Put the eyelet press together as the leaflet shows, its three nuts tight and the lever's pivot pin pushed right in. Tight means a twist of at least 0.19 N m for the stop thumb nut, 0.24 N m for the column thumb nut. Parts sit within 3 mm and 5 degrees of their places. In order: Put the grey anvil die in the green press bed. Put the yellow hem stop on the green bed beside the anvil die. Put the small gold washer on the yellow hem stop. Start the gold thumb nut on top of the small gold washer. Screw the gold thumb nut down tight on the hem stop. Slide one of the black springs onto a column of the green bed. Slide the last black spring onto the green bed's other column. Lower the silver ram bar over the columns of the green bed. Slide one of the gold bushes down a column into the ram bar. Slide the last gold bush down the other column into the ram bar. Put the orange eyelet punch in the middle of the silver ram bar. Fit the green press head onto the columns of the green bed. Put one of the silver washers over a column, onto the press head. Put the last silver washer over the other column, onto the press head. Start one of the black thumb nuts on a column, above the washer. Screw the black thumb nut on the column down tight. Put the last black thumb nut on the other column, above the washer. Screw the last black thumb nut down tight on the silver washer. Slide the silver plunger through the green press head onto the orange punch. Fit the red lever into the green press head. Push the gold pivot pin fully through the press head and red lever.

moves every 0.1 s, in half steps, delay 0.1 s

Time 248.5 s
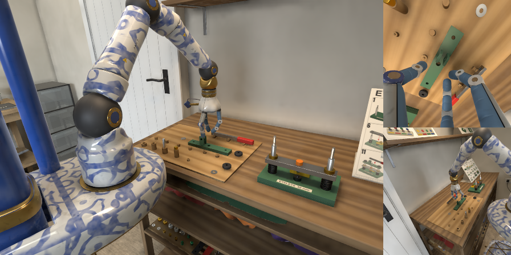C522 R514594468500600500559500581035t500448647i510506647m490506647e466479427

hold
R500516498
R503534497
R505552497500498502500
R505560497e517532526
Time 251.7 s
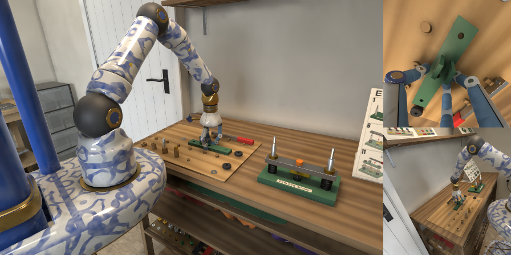C522 R515608467500600500558500581020t500457646i504502645m495502646e470486433

R500468498
R500474498
hold
hold
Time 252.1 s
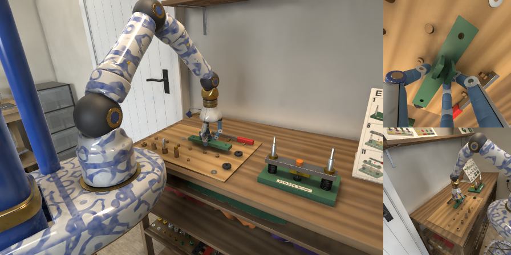C522 R515603467500600500558500581020t500457646i504502645m495502646e469483431

hold
R510486492
R521474480
R534460466
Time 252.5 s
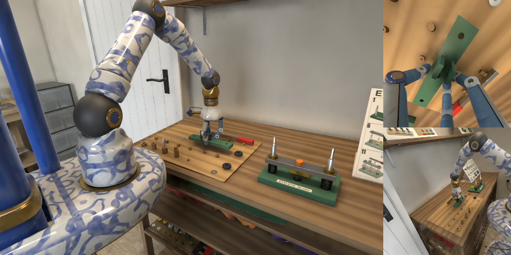C522 R517601465500600500558500581020t500457646i504502645m495502646e469482429

R544450458
R554444450
R559438445
R561436444
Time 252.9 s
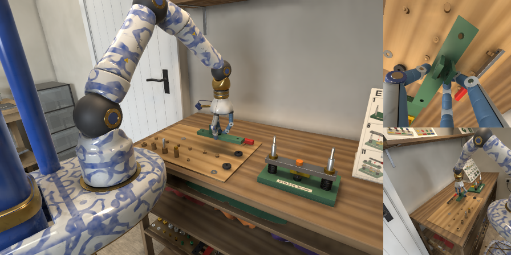C522 R527592456500600500558500581020t500457646i504502645m495503646e472479423

R561436444
R559436443
R560438441500502502500
R562442440m535480465
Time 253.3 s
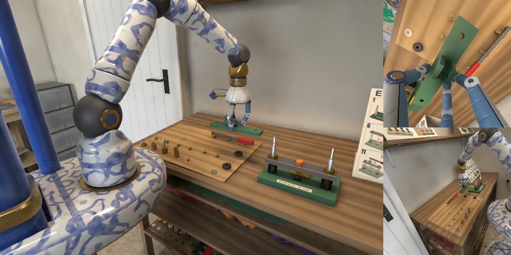C522 R540578444500600501558500581020t500457646i504502645m495503646e475475415

R566448441
R568458439e532512486
R569466435
R570472431
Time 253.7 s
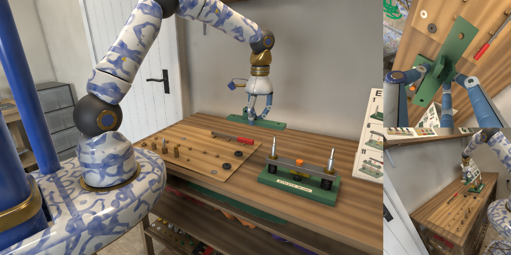C522 R557568429499600501559500581020t500457646i504502645m495502646e483477409

R572478432
R572486432
R572494434
R565508438
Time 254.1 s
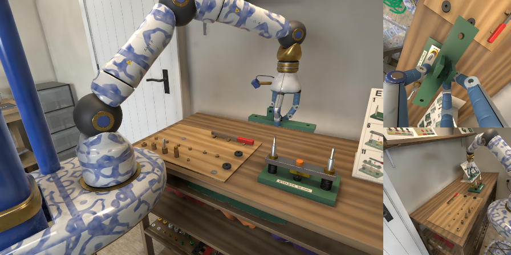C522 R573565414498600501559500581020t500457646i504502645m495502646e495483404

R554518448500502500500
R541520462
R528514473
R513504486
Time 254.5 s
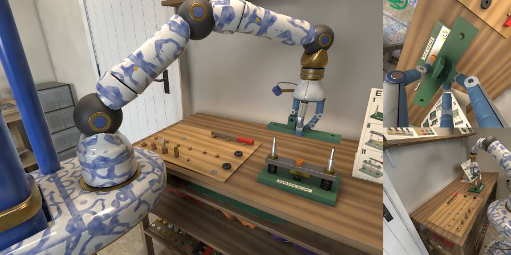C522 R583570405498600501559500580020t500457646i504502645m495502646e504491400

hold
hold
hold
R498496500
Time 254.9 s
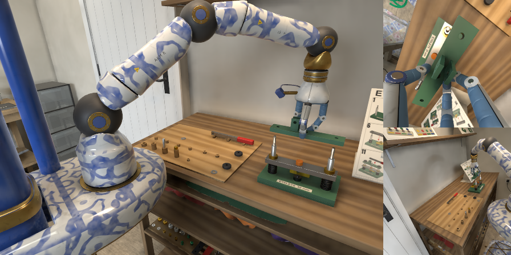C522 R583570404499600501560500580020t500457646i504502645m495502646e504492399

R497496497
R495496495
R493496492
R491496492498500500500
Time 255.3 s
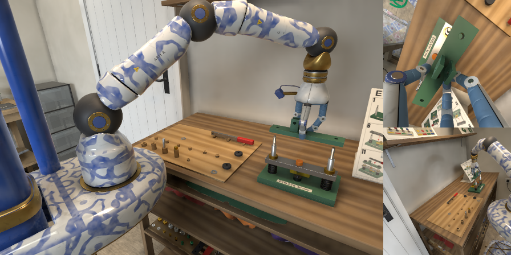C522 R582571403499600501560500580020t500457646i504502645m495502646e504491399

R491496492
R491496492
R494496490
R492498490498500500500
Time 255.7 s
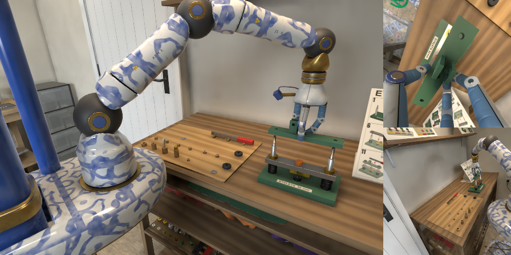C522 R581571401499600500560500580020t500457646i504502645m495502646e502489399

R491498492
R491498494
R495498495
R497500495
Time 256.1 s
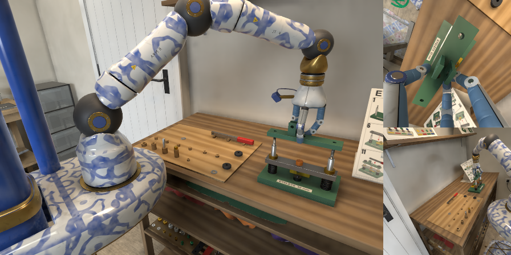C522 R580572400500600500559500580020t500457646i504502645m495502646e501488399

R498502498
R498502500
R498504500
R498504500
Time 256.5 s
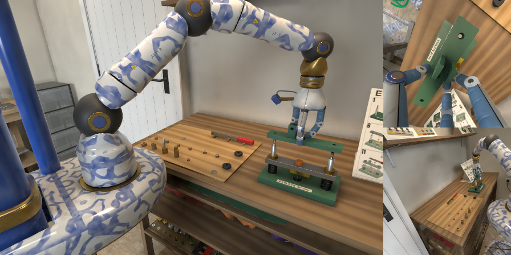C522 R579574400500600500560500580020t500457646i504502645m495502646e501488399

R500504500
R500504500
R500506500
R498506500
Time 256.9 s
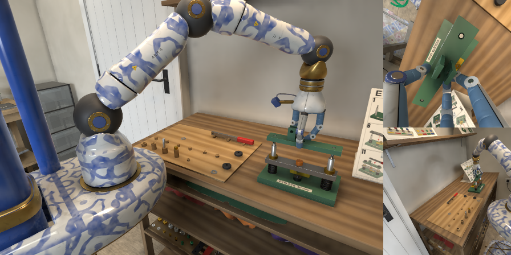C522 R580576400500600500560500580020t500457646i504502645m495502646e502489399

R498506500
R498504500
R498506500
R498506500
